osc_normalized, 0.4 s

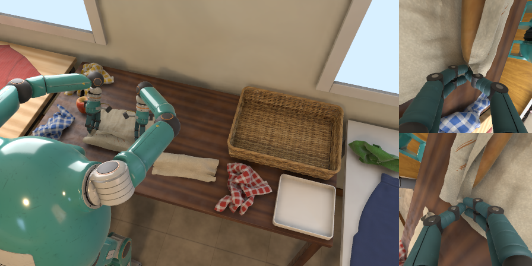R 430 -108 782, -57 -1 -82, 69 54 -49, 0, tips 0 -8 145, 12 4 147, -12 5 147. L 418 118 787, -57 0 -82, -82 -4 57, 0, tips 0 7 145, 12 -3 146, -12 -5 146. Base. Camera -326 -588 2050, 56 15 -81, 28 -96 2

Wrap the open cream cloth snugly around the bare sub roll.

[0.000, 0.000, 0.000, 0.000, 0.000, 0.000, 0.65, 0.000, -0.047, 0.003, 0.000, 0.044, -0.001, 0.000, 0.066, 0.001, 0.000, 0.000, 0.000, 0.000, 0.000, 0.000, 0.68, 0.000, 0.039, 0.004, 0.000, -0.047, 0.005, 0.000, -0.032, 0.000, 0.000, 0.000, 0.000]
